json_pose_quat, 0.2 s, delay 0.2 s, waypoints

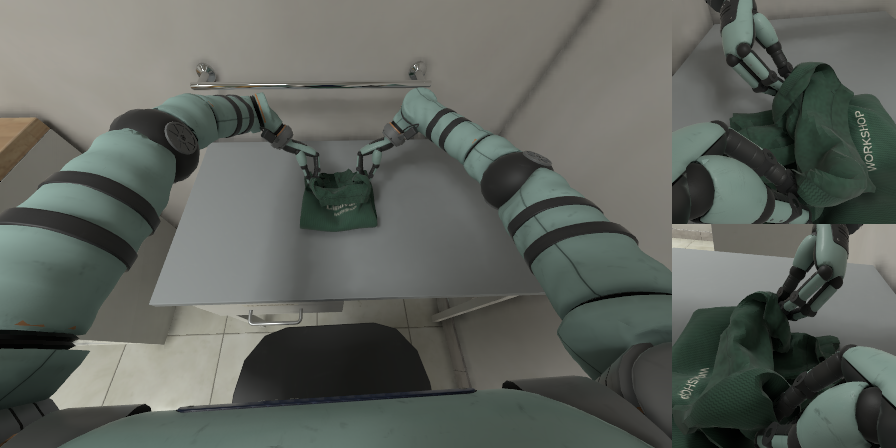R 553 -113 263, -60 10 -80, 36 92 -15, 0, tips 14 34 105, 17 48 105, 2 39 106. L 554 39 264, -60 -10 -80, -35 92 15, 0, tips 13 -35 106, 18 -47 106, 2 -42 106. Base. Head -3 52. Camera 140 -4 732, 50 -3 -86, -5 -100 1
{"right": {"position": [0.553, -0.113, 0.263], "rotation": [0.318, -0.196, -0.927, 0.013], "gripper": 0.000, "thumb": [0.014, 0.034, 0.105], "index": [0.017, 0.048, 0.105], "middle": [0.002, 0.039, 0.106]}, "left": {"position": [0.554, 0.039, 0.264], "rotation": [0.319, 0.195, -0.927, -0.013], "gripper": 0.000, "thumb": [0.013, -0.035, 0.106], "index": [0.018, -0.047, 0.106], "middle": [0.002, -0.042, 0.106]}, "base": [0.000, 0.000, 0.000], "head": [-0.052, 0.900]}

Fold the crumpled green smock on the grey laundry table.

{"right": {"position": [0.555, -0.115, 0.257], "rotation": [0.317, -0.197, -0.928, 0.014], "thumb": [0.015, 0.050, 0.099], "index": [0.017, 0.041, 0.102], "middle": [0.004, 0.033, 0.102]}, "left": {"position": [0.555, 0.039, 0.259], "rotation": [0.315, 0.196, -0.929, -0.014], "thumb": [0.014, -0.055, 0.099], "index": [0.017, -0.037, 0.102], "middle": [0.003, -0.035, 0.103]}, "base": [0.001, 0.000, 0.000]}
